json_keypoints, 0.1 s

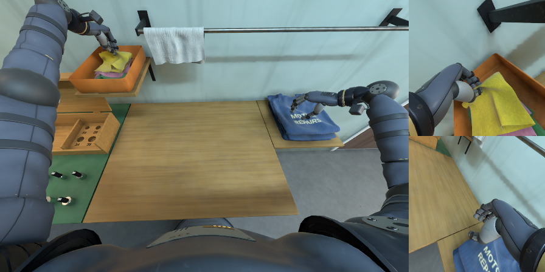R 534 -443 1022, 11 17 -98, 73 65 20, 36, tips 15 21 125, 21 72 126, 4 72 125, -12 73 122, -28 75 110. L 809 371 1175, 19 -3 -98, -97 14 -19, 1, tips 16 -42 123, 20 -58 126, 4 -56 125, -13 -52 122, -28 -53 109. Base. Head -3 54. Camera 123 -3 1455, 58 -3 -81, -5 -100 0
{"right": {"points": [520.5, -463.3, 1139.2, 513.8, -461.2, 1016.2, 554.7, -424.8, 1027.3], "thumb": [15.3, 21.4, 124.5], "index": [21.1, 72.1, 125.7], "middle": [3.8, 72.4, 125.3], "ring": [-12.4, 72.9, 121.8], "little": [-27.8, 74.7, 109.6]}, "left": {"points": [786.4, 374.3, 1292.4, 798.7, 372.3, 1172.6, 818.7, 369.4, 1176.4], "thumb": [15.6, -41.7, 123.0], "index": [20.4, -58.2, 125.8], "middle": [3.9, -56.2, 124.9], "ring": [-12.6, -52.1, 122.3], "little": [-27.9, -53.2, 109.4]}, "base": [0.0, 0.0, 0.000], "head": [-0.049, 0.951]}

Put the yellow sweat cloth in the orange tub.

{"right": {"points": [520.5, -463.8, 1138.9, 513.7, -461.7, 1015.9, 554.8, -425.1, 1027.1], "thumb": [15.4, 21.2, 124.5], "little": [-27.7, 74.9, 109.6]}, "left": {"points": [788.0, 374.1, 1281.6, 803.6, 372.0, 1162.3, 823.1, 369.1, 1166.6], "thumb": [17.2, -54.9, 117.9], "index": [20.0, -47.2, 121.9], "middle": [4.3, -52.8, 123.7], "ring": [-12.5, -51.3, 122.0], "little": [-27.8, -54.0, 109.4]}, "base": [-0.1, 0.0, 0.000], "head": [-0.048, 0.951]}
